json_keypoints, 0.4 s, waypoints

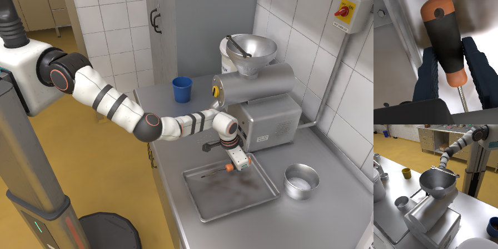R 326 -606 938, 19 -17 -97, -69 -73 0, 32. Camera -430 -805 1787, 67 35 -66, 46 -89 -1
{"arm": {"points": [303.7, -585.4, 1053.7, 344.2, -587.2, 937.8, 308.5, -625.2, 937.6]}}

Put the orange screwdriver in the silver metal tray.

{"arm": {"points": [304.3, -584.4, 1020.9, 350.7, -580.8, 905.1, 303.8, -630.4, 904.9]}}
